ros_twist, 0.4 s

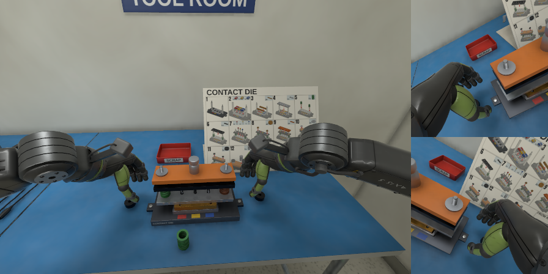R 444 -144 84, 1 27 -96, 100 4 2, 54, tips 15 12 124, 21 81 126, 4 81 125, -12 82 122, -27 83 110. L 446 147 84, 2 -28 -96, -100 4 -3, 54, tips 15 -12 124, 21 -81 126, 4 -81 125, -12 -82 122, -28 -84 110. Base. Camera 111 -6 425, 86 -5 -51, -6 -100 0

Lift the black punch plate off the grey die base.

right_twist: {linear: {x: -0.001, y: 0.152, z: 0.012}, angular: {x: 0.05, y: -0.01, z: -0.08}}
right_gripper: {position: 0.054}
right_thumb: {thumb_x: 0.000, thumb_y: 0.000, thumb_z: 0.000}
right_index: {index_x: 0.000, index_y: 0.000, index_z: 0.000}
right_middle: {middle_x: 0.000, middle_y: 0.000, middle_z: 0.000}
right_ring: {ring_x: 0.000, ring_y: 0.000, ring_z: 0.000}
right_little: {little_x: 0.000, little_y: 0.000, little_z: 0.000}
left_twist: {linear: {x: -0.001, y: -0.152, z: 0.013}, angular: {x: -0.03, y: 0.00, z: 0.09}}
left_gripper: {position: 0.054}
left_thumb: {thumb_x: 0.000, thumb_y: 0.000, thumb_z: 0.000}
left_index: {index_x: 0.000, index_y: 0.000, index_z: 0.000}
left_middle: {middle_x: 0.000, middle_y: 0.000, middle_z: 0.000}
left_ring: {ring_x: 0.000, ring_y: 0.000, ring_z: 0.000}
left_little: {little_x: 0.000, little_y: 0.000, little_z: 0.000}
cmd_vel: {linear: {x: 0.000, y: 0.000}, angular: {z: 0.000}}
